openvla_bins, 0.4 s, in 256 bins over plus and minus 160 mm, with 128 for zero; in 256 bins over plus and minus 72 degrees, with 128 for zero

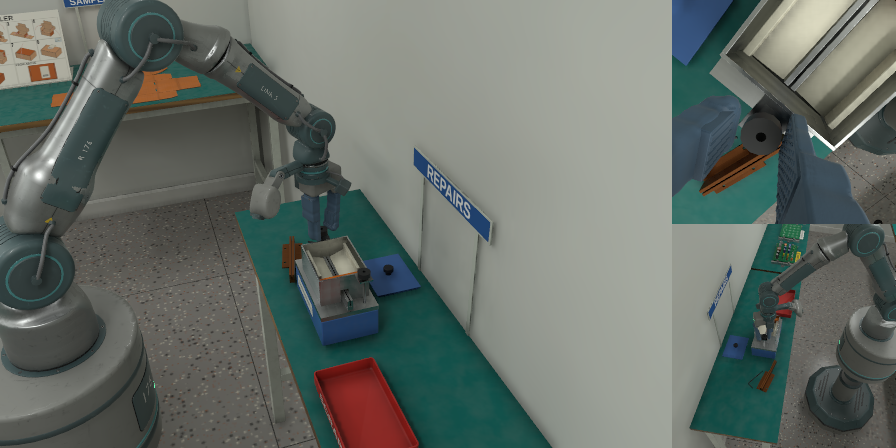R -42 18 1376, 3 84 53, -74 38 -56, 31. Base. Camera 898, -3 -85 -53

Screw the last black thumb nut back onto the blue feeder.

137 129 125 125 55 83 87 128 128 128
